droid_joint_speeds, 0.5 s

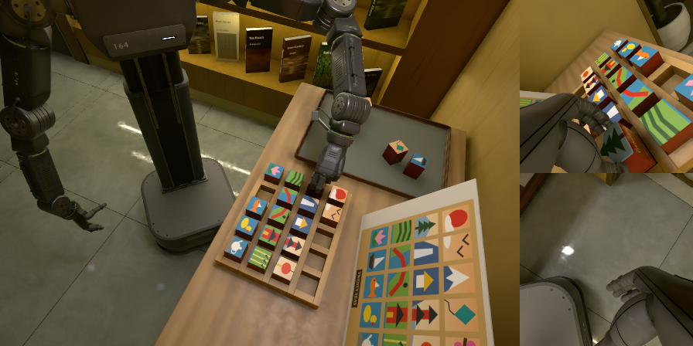R joints 5 32 -57 28 107 -33 10, 179 -331 549, -40 68 -61, 43 -45 -78, 81, tips 13 -10 103, 18 89 104, 3 90 105, -11 90 102, -24 88 86. L joints 63 67 -81 89 100 -40 -34, 531 321 946, 0 0 -100, -71 71 0, 39, tips 13 -13 105, 20 -65 106, 5 -65 105, -9 -36 47, -18 -35 43. Torso joints 816. Base. Camera 888 -24 1608, -53 25 -81, 37 93 4

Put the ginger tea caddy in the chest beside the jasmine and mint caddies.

[0.00, 0.00, 0.00, 0.00, 0.00, 0.00, 0.00, 0.00, 0.000, 0.000, 0.000, 0.000, 0.000, 0.000, 0.000, 0.000, 0.000, 0.000, 0.000, 0.000, 0.000, 0.000, 0.000, -0.05, -0.03, 0.00, -0.04, 0.01, 0.04, -0.04, 0.70, 0.000, 0.000, 0.000, 0.000, 0.000, 0.000, 0.000, 0.000, 0.000, 0.000, 0.000, 0.000, 0.000, 0.000, 0.000, 0.000, 0.000, 0.000, 0.000]
